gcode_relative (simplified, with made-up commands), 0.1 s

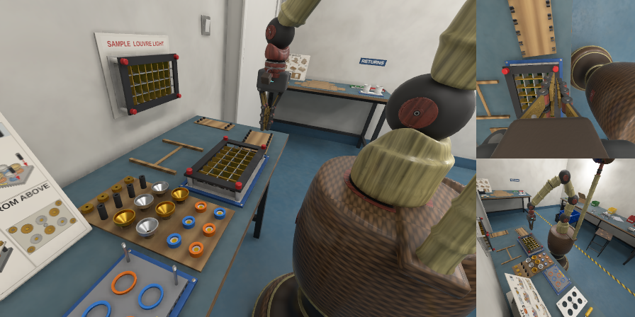R 402 -136 148, 1 0 -100, -99 -16 -1, 3. Base. Camera 149 530 412, 41 -76 -50, -86 -50 7

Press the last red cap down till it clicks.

G91 G1 X-1.1 Y6.6 Z16.9 A0.2 B0.2 C0.0 S42.7
